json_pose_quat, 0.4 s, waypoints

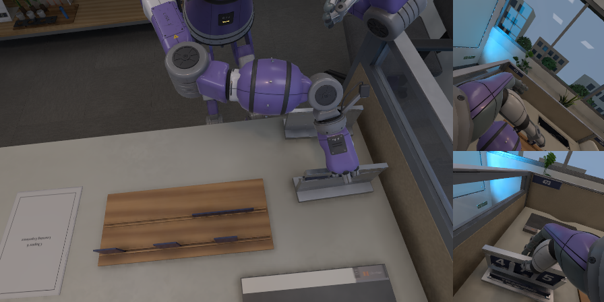R 628 181 125, 5 33 -94, 99 -14 1, 9, tips 15 34 125, 24 57 126, 7 58 125, -10 42 59. L 473 45 505, 41 -85 -34, -89 -45 7, 96, tips 15 12 123, 21 -106 124, 4 -106 125, -13 -107 122. Base. Camera 831 -124 729, -47 4 -88, 20 98 -7
{"right": {"position": [0.628, 0.181, 0.125], "rotation": [0.110, -0.744, -0.646, -0.131], "gripper": 0.009, "thumb": [0.015, 0.034, 0.125], "index": [0.024, 0.057, 0.126], "middle": [0.007, 0.058, 0.125], "ring": [-0.010, 0.042, 0.059]}, "left": {"position": [0.473, 0.045, 0.505], "rotation": [0.323, 0.707, -0.412, 0.475], "gripper": 0.096, "thumb": [0.015, 0.012, 0.123], "index": [0.021, -0.106, 0.124], "middle": [0.004, -0.106, 0.125], "ring": [-0.013, -0.107, 0.122]}, "base": [0.000, 0.000, 0.000]}

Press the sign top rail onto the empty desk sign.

{"right": {"position": [0.626, 0.176, 0.119], "rotation": [0.139, -0.739, -0.641, -0.155], "gripper": 0.000, "thumb": [0.016, 0.041, 0.123], "index": [0.023, 0.053, 0.125], "middle": [0.006, 0.055, 0.124], "ring": [-0.010, 0.042, 0.060]}}
